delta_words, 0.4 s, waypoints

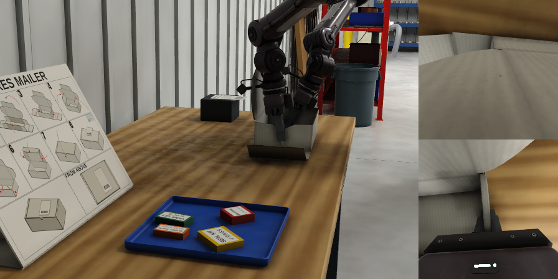R 247 375 1765, -42 90 11, 25 0 97, 10. L 197 359 1532, 17 98 -5, 25 0 97, 3. Base. Camera 400, 0 23 97, 100 0 0

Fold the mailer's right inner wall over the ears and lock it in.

R right 1 down 20 away 1 tipaway 0 close 1 L right 1 down 4 near 1 tipaway 0 close 2 B500500500
